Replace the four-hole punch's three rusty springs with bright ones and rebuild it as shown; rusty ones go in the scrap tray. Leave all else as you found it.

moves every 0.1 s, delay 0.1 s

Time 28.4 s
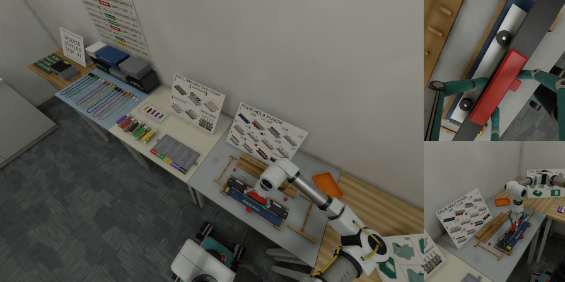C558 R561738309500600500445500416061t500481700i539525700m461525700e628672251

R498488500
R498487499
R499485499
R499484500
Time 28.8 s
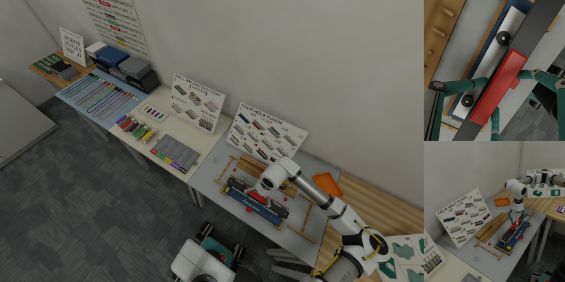C558 R560735309500600500445500416061t500481700i539525700m461525700e628671252

R499483500t500504500i500497499m501497500
R498483500t500507499i499494498m501495499
R498487500t500511498i499492498m501492499
Rt500516496i500490498m501490499
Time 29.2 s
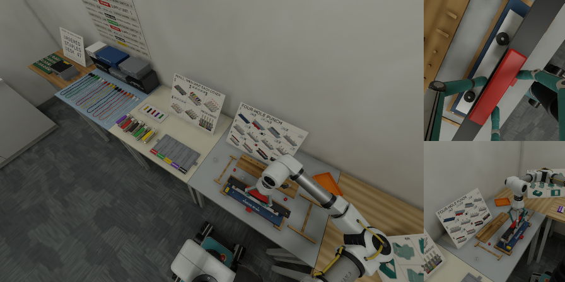C558 R561730309500600500445500416061t500480701i538524699m462525699e628668252

Rt500520494i500489499m501489499
Rt500523492i500487500m500487499
R499498499
hold
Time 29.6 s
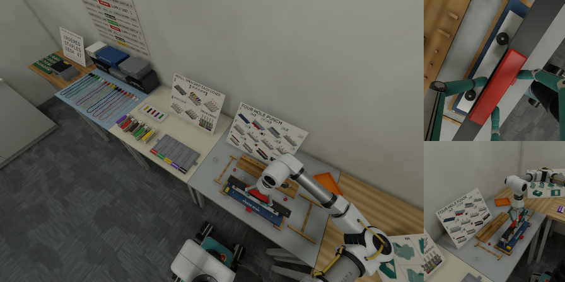C558 R560729309500600500445500416061t500481701i539524699m462524699e628668252

R500495499500501500500
R501489499500503500500t500505498i500497500m500497500
R507479497500508500500t500508497i500496500m500495500
R515469495500513500500t500511496i500494500m500493500
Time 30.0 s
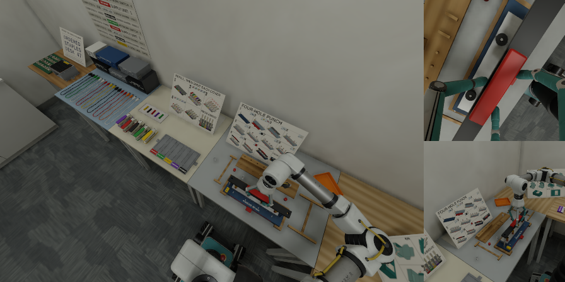C558 R561728309500600500444500417061t500481701i539524699m461525699e628667252

R525462492500517499500t500516495i500491500m499491500e512479479
R534458489500520500500t500519494i500489500m500489500e515475470
R541458487499522500500t500522493i500487500m500486500e517467462
R546460486499523500500e517470457
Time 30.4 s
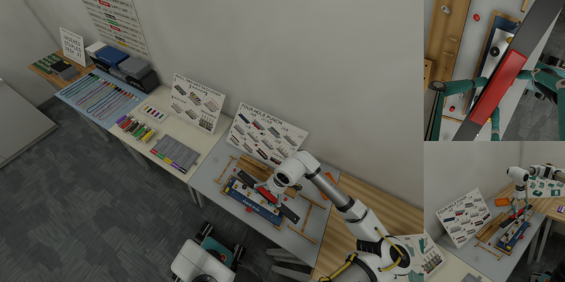C558 R570715306500600500428500430061t500481700i539525700m461525700e631661246

R549464485500524500500e514476456
R551469484500524499500e513485455
R553474483500524499500e511492456
R555480483500523499500e509496457
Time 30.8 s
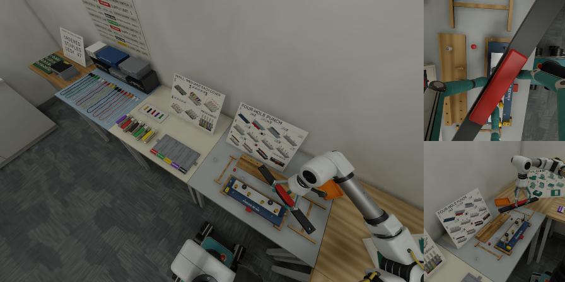C558 R587704301500600500412500453061t500481700i539525700m461524700e636652232

R556488483500523500500e508500455
R557497482500523500500e506502456
R555509483500523500500e505507458
R551522484499523499500e503509463
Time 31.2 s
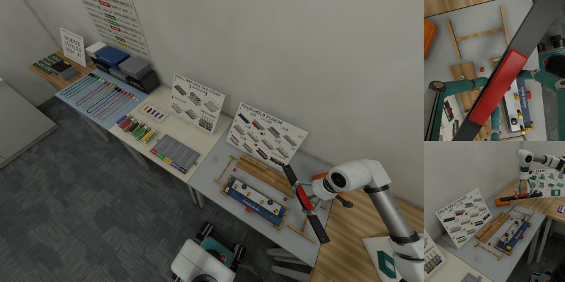C558 R604701296500600500403500475061t500481700i539525700m461524700e639651218

R545533486499524499500
R538542488500524499500
R530549490500524499500
R524554492500523499500
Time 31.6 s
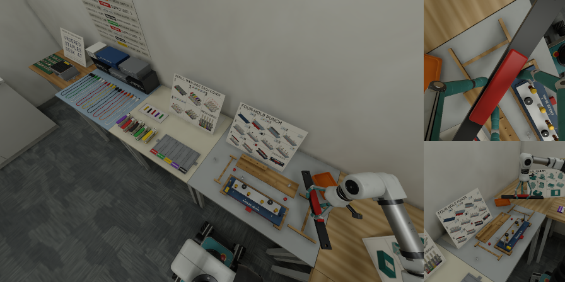C558 R621711292500600500400500503061t500481700i539525700m461524700e640655207

R518556494500523499500
R513558495500523499500
R508557496500522500500
R504554498501521500500
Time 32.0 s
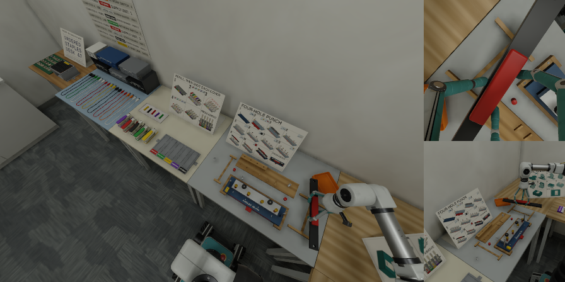C558 R628733290500600499406500533061t500481700i539525700m461524700e639662202

R502546499501519500500
R500537499501515499500
R499525499500510499500
R499513499
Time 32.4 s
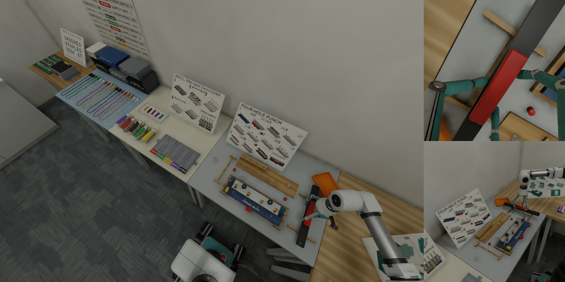C558 R630749289500600500414500552061t500481700i539525700m461524700e639667201

R499503500500502500500
hold
R498498500
hold
R498499499
R499503499
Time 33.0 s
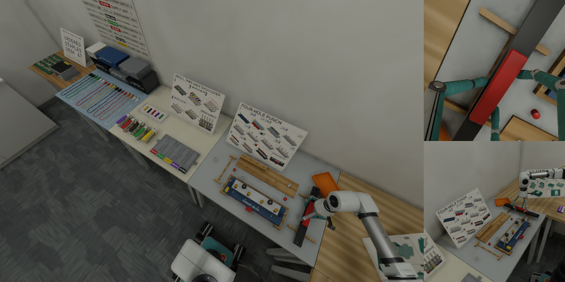C558 R630752289500600500416500554061t500481700i539525700m461524700e639669201

R499508499
R499513500
R499514500
R499509500
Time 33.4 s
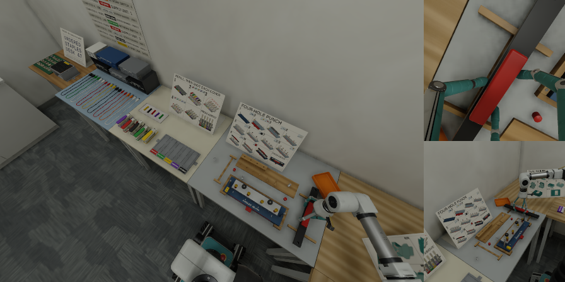C558 R630754289500600500416500554061t500481700i539525700m461524700e639670202

hold
hold
R498499499
hold
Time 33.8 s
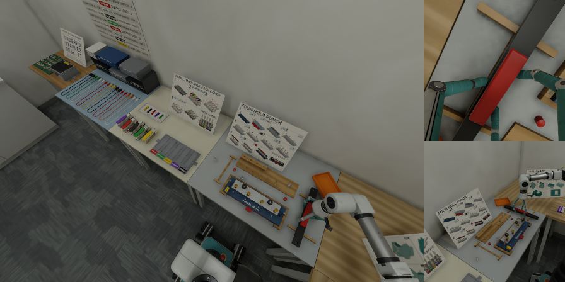C558 R630757289500600500416500554061t500481700i539525700m461524700e639670202

Rt500505499i500497499m501497499
Rt500502500i500498500m500499500
Rt500501500i500499500m500499500
R499498500t500500499i501500500m499500500
R499497500t500499499i502500500m498500500
Rt500499499i503501500m497501500
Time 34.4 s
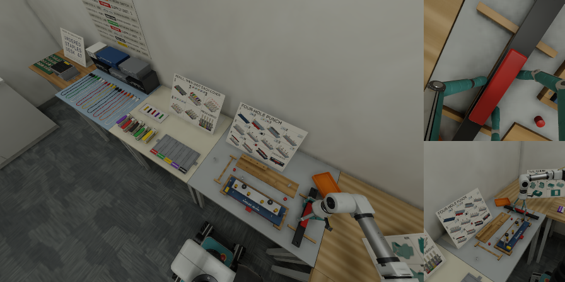C558 R630757289500600500416500554064t500479700i539526700m461526700e639670202

R499496500t500498500i504501500m496501500
R499495500t500489500i509503500m492503500
R499493500t500479500i512505500m488505500
R499490500t500472499i514506499m486507499
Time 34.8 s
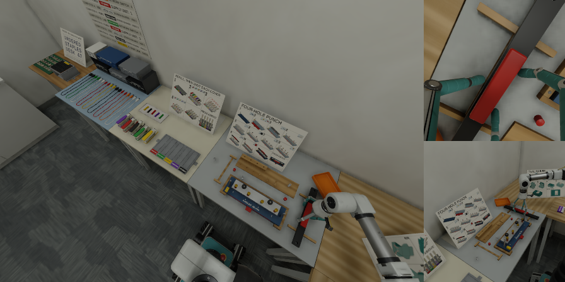C558 R630756289500600500416500554078t500471700i546528700m454528700e639670202

R498486500t500478499i511505499m488506499
R498481500i506503500m494503500
R498478500t500496500i501500500m499500500
R499480499i498498500m503498500
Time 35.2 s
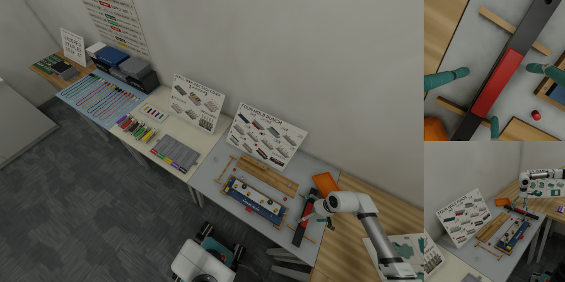C558 R630752289500600500416500554115t500445699i559534700m441534700e639669201

Ri496498500m504497500
Ri496498500m504497500
R499497500i496498500m504498500
Ri496498500m504498500
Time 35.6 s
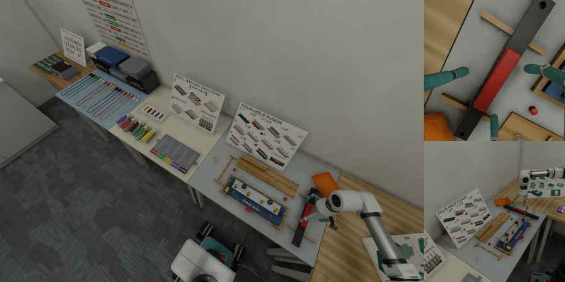C558 R630748289500600500416500554109t500444699i555532700m445532700e639668201

Ri496498500m504498500
R498497500t500503500i498499500m502499500
R497492500500498500500t500509500i494497500m505497500
R495485500500496500500t500512500i490494500m509494500
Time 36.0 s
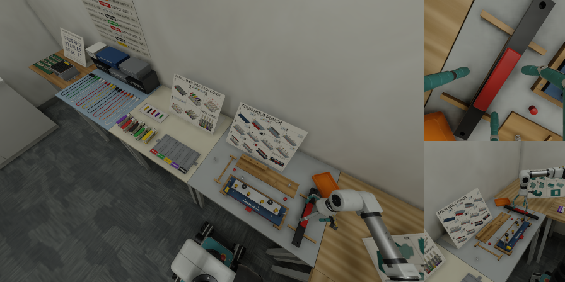C558 R630748289500600500416500554101t500446699i551529700m449529700e639668201

R487476501500493500500t500512500i490494500m510494500
R477469501500490500500t500512500i490494500m510494500
R464466502500487500500t500512500i490494500m511494500
R453467503500485500500t500512500i490494500m511494500
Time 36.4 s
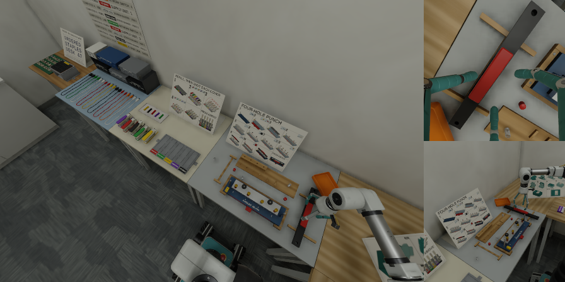C558 R625740290500600500412500547071t500463699i538522700m461522700e639666202

R445472505500484500500t500512500i490494500m511494500
R441478505500483500500t500505500i490494500m511494500e501494522
R439485505500483500500t500505500i489494500m510494500
R438492504500483500500t500505499i495497499m505497499
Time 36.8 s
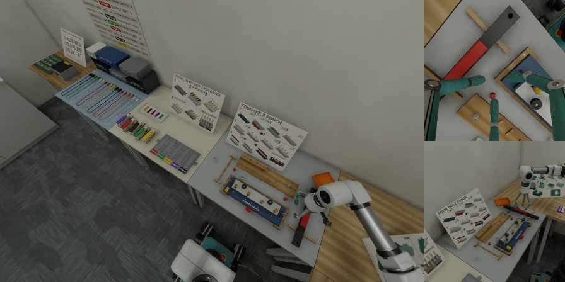C558 R607731291500600500404500529042t500475699i525515700m475514700e639664207

R441501504500484500500t500515496i486492495m514492495
R448509503499485500500t500500501i499499500m501499500
R463515502499488501500t500505498i489494497m511494497
R477517501500492501500t500492502i505503503m495503503
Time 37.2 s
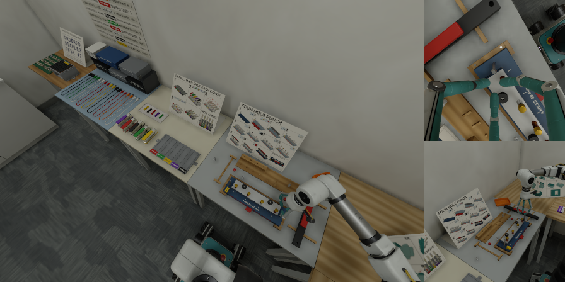C558 R589731292501600500401501511023t500482698i516509698m484509698e639664219

R489512500500495501500
Rt500494502
R498501500
hold
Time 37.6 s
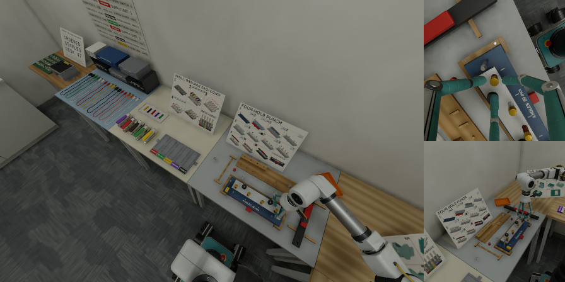C558 R585735292500600500400500505032t500477699i519511700m481511700e638667222

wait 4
R499500500
hold
hold
hold
R499504499
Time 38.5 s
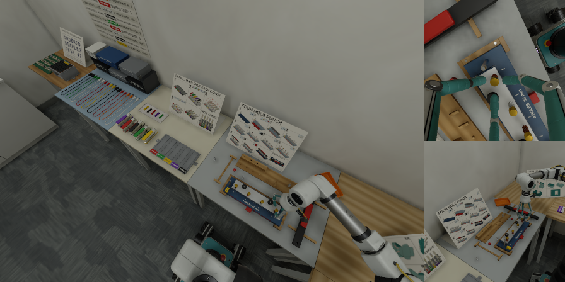C558 R585736292500600500400500505032t500477699i519511700m481511700e638667222

R499511499
R499516499
R499517499
R498512500
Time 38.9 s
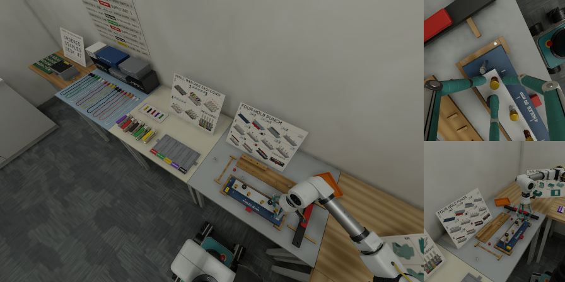C558 R585740292500600500400500505032t500477699i519511700m481511700e638668221

hold
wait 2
R499499499
hold
Rt500505500i495497500m505497500
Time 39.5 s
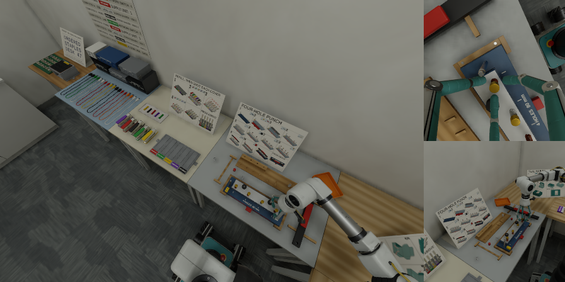C558 R585742292500600500400500505032t500477699i519511700m481511700e638670221

hold
R498499500t500505500i495497500m505497500
Rt500505500i496498500m504498500
Rt500504499i495497498m505497498
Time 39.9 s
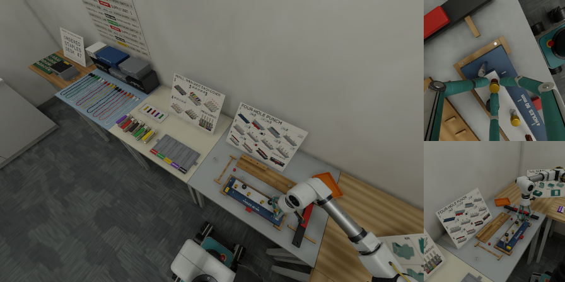C558 R585742292500600500400500505020t500483699i514508700m486508700e638670221

Rt500512496i484491494m516491494
Rt500501499i498498499m503498499
Rt500507498i492495497m509495497
Rt500513495i483490493m517490493
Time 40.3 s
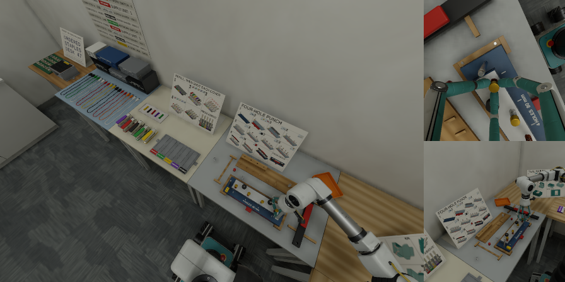C558 R585742292500600500400500505014t500486699i512507699m489506699e638670221

Rt500520493i475486489m525486489
Rm524486489
Rt500517494i477486489m523486489
R499498500t500516494i479487490m521486490
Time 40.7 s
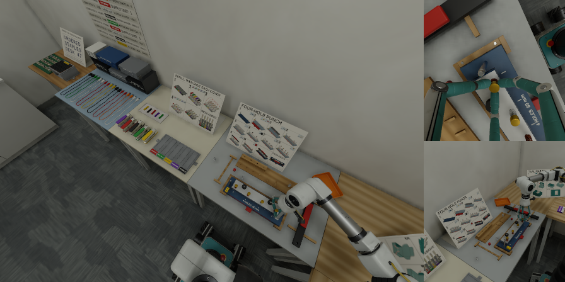C558 R585742292500600500400500505012t500488698i511507699m490507699e638670221

R499496500t500515495i480488491m520487491
R499494500
R499491500
R499489499
R499487499t500514496i481488492m519488492
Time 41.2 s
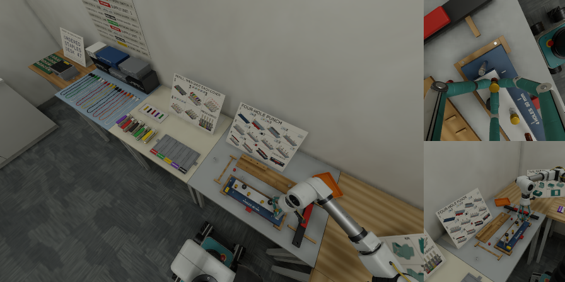C558 R585741292500600500400500505012t500487698i511507699m490506699e638669221

R498485500i481489492
R498482500i482489492m518488492e501490499
R498479501t500513496i483490493m516489493
R498474504t500511496i485491494m515490494
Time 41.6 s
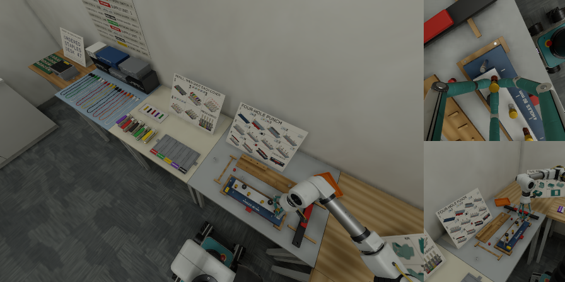C558 R585737292500600500400500505012t500487699i511506699m490506699e638667222

R498472511t500510497i487492495m513491495
R498474527t500509497i488493495m512492495
R497480542
R496489555i489493496m512492495
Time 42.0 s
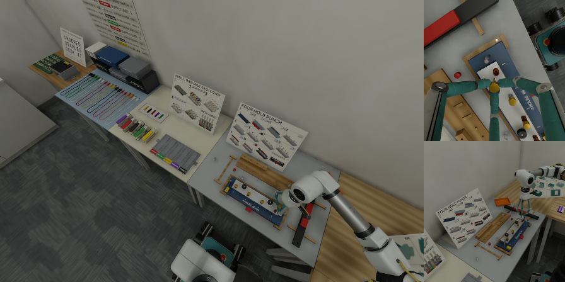C558 R585728296500600500400500505013t500487699i511506699m489506699e638664226

R495496562t500508497
R495503565
R495508565t500509497
R496512564t500511497i487492495m513491495
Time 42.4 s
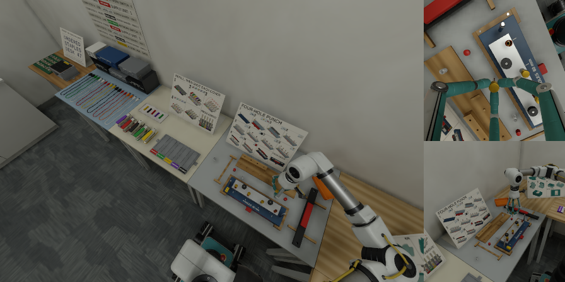C558 R584726315499600499400499505013t500486699i511506699m489506699e633663243

R496515564t500512496i485491493m515490493
R496518563i485491494
R496520562t500511496
R496522558
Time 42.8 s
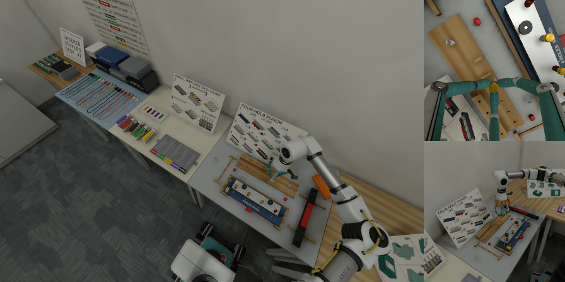C558 R583731337499600499400499505013t500487699i511506699m489506699e624665259

R496523552
R497522539t500513496i484490493m516490493
R498519526i483490493m517489493
R499512513
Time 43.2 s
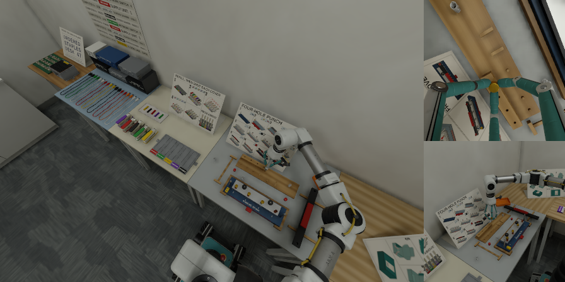C558 R583738353499600499400499505013t500487698i511506699m489506699e613668272

R499506505
Ri484490493m516490493
R499500500501500499500
R499499500t500512496i485491494m515490493
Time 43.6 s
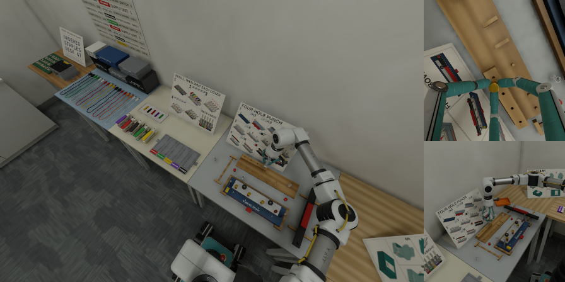C558 R583742358500600500400500505012t500487699i511506699m489506699e611669274

hold
R499499500
R499502500
R499504500
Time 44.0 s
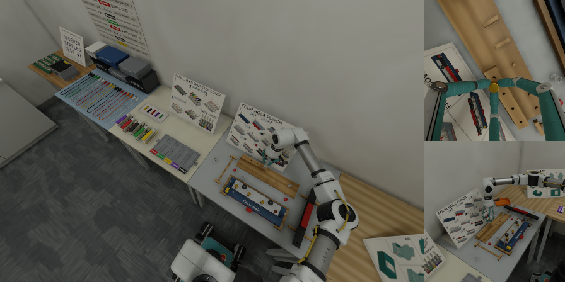C558 R583742358500600500400500505012t500487698i511506699m489506699e611669274

R499506499t500513496i484490493m516489493
R499506499
R499506499
R499506500
